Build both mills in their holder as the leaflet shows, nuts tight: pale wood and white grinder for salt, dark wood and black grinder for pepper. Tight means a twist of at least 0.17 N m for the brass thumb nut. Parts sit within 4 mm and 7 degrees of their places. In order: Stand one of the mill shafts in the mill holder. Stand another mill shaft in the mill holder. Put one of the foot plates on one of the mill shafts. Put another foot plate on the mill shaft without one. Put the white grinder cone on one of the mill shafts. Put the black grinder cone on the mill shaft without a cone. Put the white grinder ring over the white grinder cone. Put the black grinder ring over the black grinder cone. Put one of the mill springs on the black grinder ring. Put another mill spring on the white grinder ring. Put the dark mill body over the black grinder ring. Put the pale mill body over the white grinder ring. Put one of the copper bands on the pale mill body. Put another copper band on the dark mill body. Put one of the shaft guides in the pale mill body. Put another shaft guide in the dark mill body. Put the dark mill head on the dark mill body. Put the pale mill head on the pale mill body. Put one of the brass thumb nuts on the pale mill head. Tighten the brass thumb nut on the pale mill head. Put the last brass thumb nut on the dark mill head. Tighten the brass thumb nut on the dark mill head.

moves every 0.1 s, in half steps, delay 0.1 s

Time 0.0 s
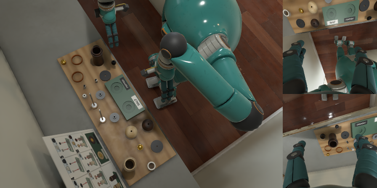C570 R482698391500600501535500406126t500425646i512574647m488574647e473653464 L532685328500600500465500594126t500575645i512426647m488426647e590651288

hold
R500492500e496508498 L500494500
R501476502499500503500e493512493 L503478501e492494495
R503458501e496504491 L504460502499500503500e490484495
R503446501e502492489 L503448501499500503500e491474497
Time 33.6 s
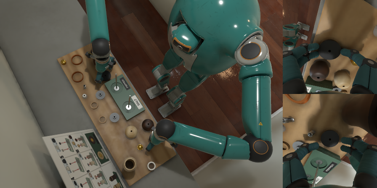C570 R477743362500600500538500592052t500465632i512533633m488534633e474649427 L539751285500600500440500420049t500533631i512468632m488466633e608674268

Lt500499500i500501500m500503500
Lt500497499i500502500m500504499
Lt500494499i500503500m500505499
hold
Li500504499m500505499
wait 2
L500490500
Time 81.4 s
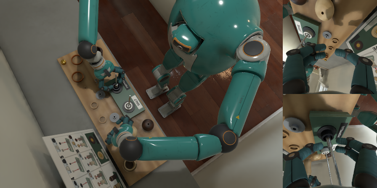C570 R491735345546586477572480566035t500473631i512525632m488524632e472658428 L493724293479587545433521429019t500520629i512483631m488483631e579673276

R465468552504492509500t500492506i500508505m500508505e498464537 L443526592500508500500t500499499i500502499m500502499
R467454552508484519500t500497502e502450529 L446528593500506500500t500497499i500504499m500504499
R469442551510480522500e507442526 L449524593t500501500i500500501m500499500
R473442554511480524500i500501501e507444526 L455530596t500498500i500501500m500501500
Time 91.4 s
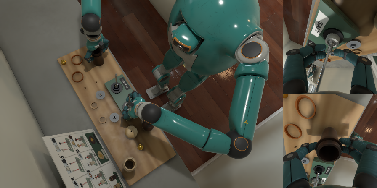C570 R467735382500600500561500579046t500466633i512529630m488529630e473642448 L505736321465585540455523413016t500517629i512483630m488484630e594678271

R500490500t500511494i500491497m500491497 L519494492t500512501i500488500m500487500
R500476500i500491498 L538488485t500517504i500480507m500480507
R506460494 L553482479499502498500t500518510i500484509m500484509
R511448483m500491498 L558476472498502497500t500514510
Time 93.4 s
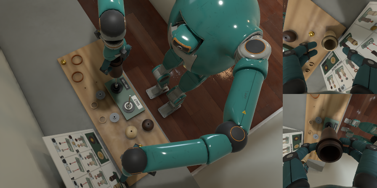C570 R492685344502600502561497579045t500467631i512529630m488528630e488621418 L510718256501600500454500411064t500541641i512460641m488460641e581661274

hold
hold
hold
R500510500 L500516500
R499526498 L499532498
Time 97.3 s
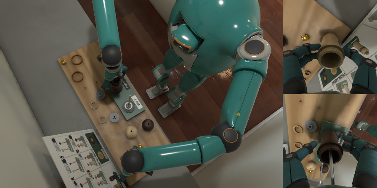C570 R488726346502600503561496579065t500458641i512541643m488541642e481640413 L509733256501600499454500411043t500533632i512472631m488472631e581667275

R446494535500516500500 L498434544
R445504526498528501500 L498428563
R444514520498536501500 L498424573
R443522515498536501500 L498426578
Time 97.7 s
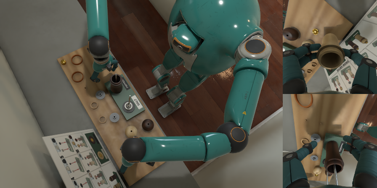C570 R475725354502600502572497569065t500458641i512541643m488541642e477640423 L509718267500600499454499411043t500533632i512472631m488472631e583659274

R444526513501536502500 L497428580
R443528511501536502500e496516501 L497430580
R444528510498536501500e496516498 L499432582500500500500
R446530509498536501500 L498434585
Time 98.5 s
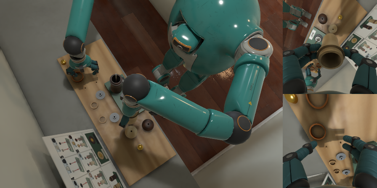C570 R453737358501600501597499525065t500458641i512541643m488541642e475649422 L507690301500600498455498411043t500533632i512472631m488472631e576647279

R460522505499526503500 L498474578
R473516503498518501500 L499496560e480486518
R487508502 L499512534
L500518514
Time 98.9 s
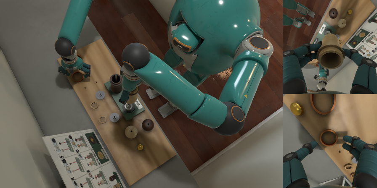C570 R443743359500600500600500504065t500458641i512541643m488541642e475655421 L507684318500600498455498411043t500533632i512472631m488472631e570642284

R502500499501500502500 L501516504
hold
hold
hold
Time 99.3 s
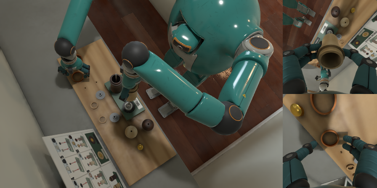C570 R444743359500600500600500504065t500458641i512541643m488541642e475655421 L507687320500600499455499411043t500533632i512472631m488472631e569643284

hold
R499518498t500504494i500495493m500495493 L499510498
R499534498 L500526500
R502540499t500504494i500496493m500496493e502522489 L500550500
R500530500t500502496i500498496e502514492 L500568500501500502500
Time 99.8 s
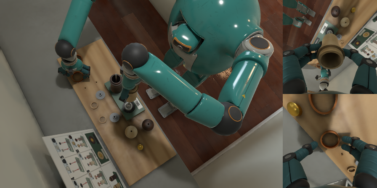C570 R443747359500600501600500504058t500462637i512536638m488536637e475658420 L507689320500600499455499411043t500533632i512472631m488472631e569644284

R500516500i500499498m500499498e499510496 L502584499
Rt500501499m500499500e499504498 L502590499
R500502500t500500505i500497500m500497500 L500588500
R500502500499500498500t500506503i500494499m500494499 L497582499
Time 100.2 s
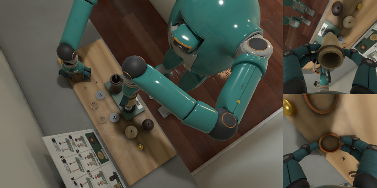C570 R443750359499600501600501504054t500464633i512535634m488535634e475660419 L507707319499600499454499411043t500533632i512472631m488472631e570653281

Rt500499501i500501500m500501500 L500568500
Rt500500497i500502500 L500550500
R503506501t500500496i500503500 L499534498
L500526500
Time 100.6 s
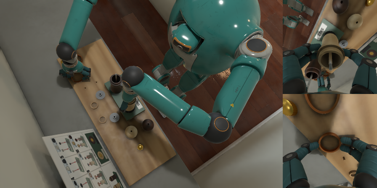C570 R443750359500600500600500504053t500464634i512534634m488534634e475660419 L507723320499600499454499411043t500533632i512472631m488472631e570662280

L500520500
L500518500
Rt500500501m500501500 L500510500
hold
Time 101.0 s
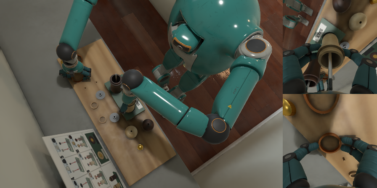C570 R443751359500600500600500504053t500464632i512535634m488534634e475660419 L507727319499600499454499411043t500533632i512472631m488472631e570664280

hold
Rt500504498i500495497m500496497 L500502500t500492497i500506498m500506498
Rt500506497i500494497m500495497 Lt500497499i500502499m500502499
Rt500501499 Lt500501501i500499500m500499500
Ri500500501m500500501 Lt500502503i500498500m500498500
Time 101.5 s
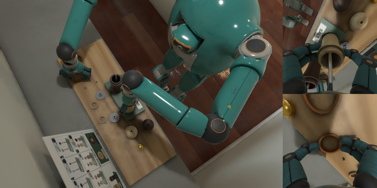C570 R443751359500600500600500504049t500466631i512532632m488532632e475660419 L507728319499600499454499411045t500534632i512472631m488472631e570664280

Rt500503500i500498500m500499500 Lt500503505i500497500m500497500
Rt500507499i500497500m500497500 Lt500503506i500496501m500496501
Ri500496499 Lt500509511i500491511m500491511
Rt500506498i500495498m500496498 Lt500504505i500493510m500493510
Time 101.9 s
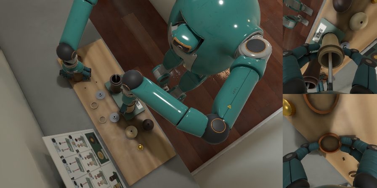C570 R443751359500600500600500504049t500466632i512533632m488532632e475660419 L507728320499600499454499411051t500537637i512469631m488469631e570664280

Lt500502502
Lt500502499i500497503m500497503
Rm500496499 Li500497502
Lt500499499
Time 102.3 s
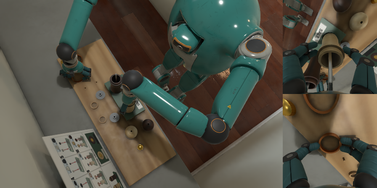C570 R443751359500600500600500504048t500467631i512532632m488532632e475660419 L507728319499600499454499411065t500543643i512460641m488460641e570664280

L500498500t500498499m500499501
L500480500
L502462499500502500500
L505462497500512500500
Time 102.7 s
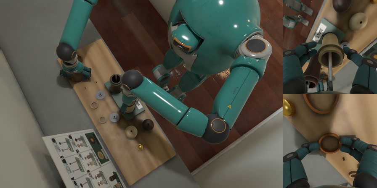C570 R443751359500600500600500504048t500467631i512532632m488532632e475660419 L507726319499600499454499411066t500542642i512459642m488459643e570663280

L511472491500522500500
L520484482500530500500
L524494478500536500500
L524500475500538500500
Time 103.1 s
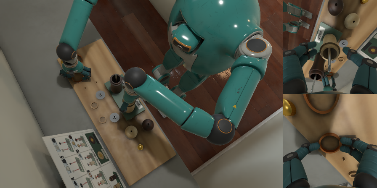C570 R443751359500600500600500504048t500467631i512532632m488532632e475660419 L509719317499600499442499419066t500542642i512459642m488459643e573660279

R500498500 L523502473499540498500
R500490500 L523504473499540498500
R502480499 L522506471500538500500
R505468490 L521508470500538500500
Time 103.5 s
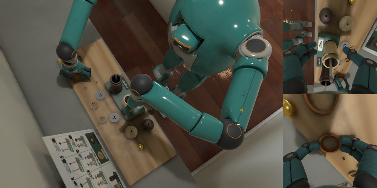C570 R443749359500600500600500504047t500467631i512532631m488531632e475659419 L515720311499600499418499443066t500542642i512459642m488459643e581660274

R511454476 L521508470500538500500
R526442459 L518508469500538500500
R539436446e519462464 L518510469500538500500
R546432439e525460458 L518510469500538500500
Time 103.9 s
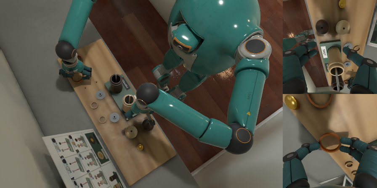C570 R448739352500600500600500504047t500467631i512531631m488531632e477652415 L519722304499600500405499469066t500542642i512459642m488459643e587661272

R553432439e526464459 L515510469500540500500
R560436442e526466464 L513510468497540499500
R560438446e528466465 L513512468497538499500
R566438447e530466466 L511512466500538500500
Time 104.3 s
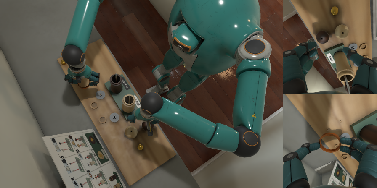C570 R458726341500600500600500504047t500467631i512531631m488531632e482646409 L522724298499600499400499494066t500542642i512459642m488459643e591661271

R570436450e531466468 L510510465500538500500
R573440455e532466469 L510510467500538500500
R575444458e534466471 L510512467500538500500
R579444463e534464475 L507510467500538500500
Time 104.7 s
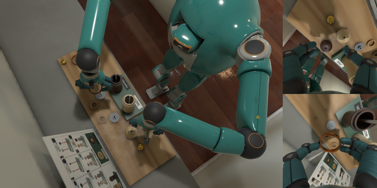C570 R475711329500600500600500504047t500467631i512531631m488531632e491637400 L525726290500600500404500527066t500542642i512459642m488459643e597662269

R584448467e534466478 L506512465500540500500
R590452473e535466480 L504512466498540501500
R590462477e534470483 L504512466497538499500
R578480485e528476489 L501510466497538499500
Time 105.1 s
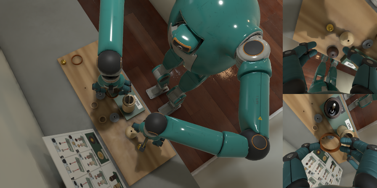C570 R494700322500600500600500504047t500467631i512531631m488531632e498629395 L527729283500600500416500554066t500542642i512459642m488459643e599663269

R562500493 L501512466500538500500
R540516495 L499514465500540500500
R518520498 L499512465500540500500
L497510466500538500500
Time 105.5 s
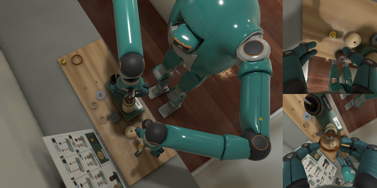C570 R505700320500600500600500504047t500467631i512531631m488531632e501628394 L527731276500600499433500574066t500542642i512459642m488459643e600664268

R500504500 L497510466498538501500
L495510467498538501500e496498501
L494512466500538500500
L491510465500538500500
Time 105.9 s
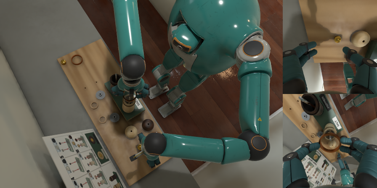C570 R506702320500600500600500504047t500467631i512531631m488531632e501629394 L526734268500600499457501590066t500542642i512459642m488459643e600664268

L491510468499538498500
L494508476498530501500
L495506484498520501500
L497502492
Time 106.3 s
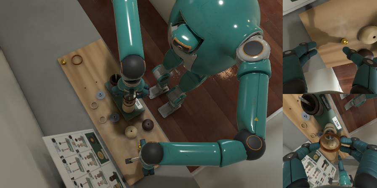C570 R505702320500600500600500504047t500467631i512531631m488531632e501629394 L525736262500600500482500598066t500542642i512459642m488459643e597666269

L499500498500502500500
hold
hold
R501508502496500505500
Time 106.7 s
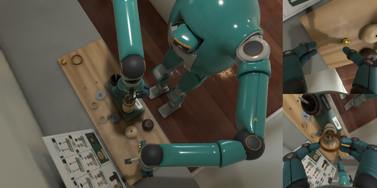C570 R505702320500600500600500504047t500467631i512531631m488531632e501629394 L524736260500600499486501599066t500542642i512459642m488459643e597666269

R501518502494500509500
R501526502493500512500
R502534499493500512500e506492501
R500542500495500508500
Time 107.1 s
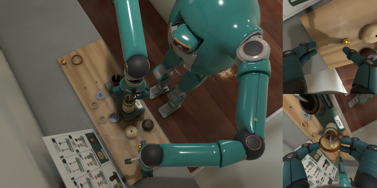C570 R506707320492600495600508504047t500467631i512531631m488531632e501627394 L524736261500600499486501599066t500542642i512459642m488459643e597666269

R500544500498500504500
R500540500
R500530500
R500526500
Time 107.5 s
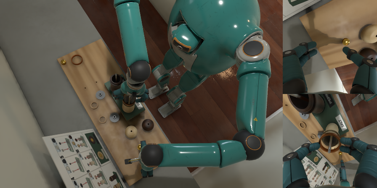C570 R505715320491599494599510504047t500467631i512531631m488531632e500630393 L524736260500600499486501599066t500542642i512459642m488459643e597666269

R500520500
R500512500
hold
hold
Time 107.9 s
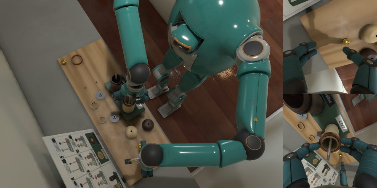C570 R506719320491599494599510504047t500467631i512531631m488531632e500633392 L524736260500600499486501599066t500542642i512459642m488459643e597666269

hold
R500500500t500503499i500498500m500498500
R500502500t500499500i500499500m500499500
Rt500499501i500502502m500502502
Rt500497504i500503504m500503504
Rt500496506i500504506m500504506
